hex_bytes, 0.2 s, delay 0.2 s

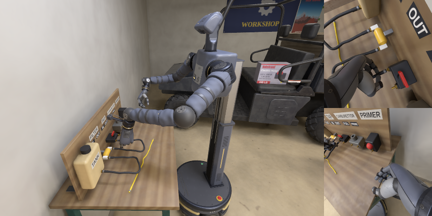R -150 548 1182, 45 64 -61, -88 42 -21, 21, tips 15 29 124, 21 65 125, 4 65 125, -12 65 122, -27 68 110. L -256 595 769, -31 72 62, 2 -64 77, 0, tips 18 -35 106, 19 -55 108, 7 -46 63, -10 -44 56, -22 -42 50. Base. Camera 655, -1 44 90, 100 2 0

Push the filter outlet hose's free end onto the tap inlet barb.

800800800800800800C8C800800800800800800800800800800800800800800800828806807800800800FED8007F37F38008067F3800800800800800800800800800800800800
